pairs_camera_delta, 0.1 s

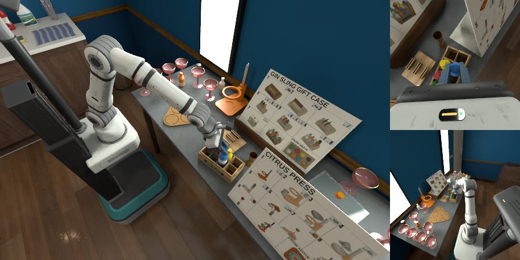R 131 86 797, 52 62 58, -25 76 -60, 20. Base. Camera 857, 0 -62 -79

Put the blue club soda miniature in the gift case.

position x=+0 y=+1 z=+2 rotation rx=+0.5 ry=+0.4 rz=-0.3 grip=-20 | base forward=+0 left=+0 turn_left=+0.0
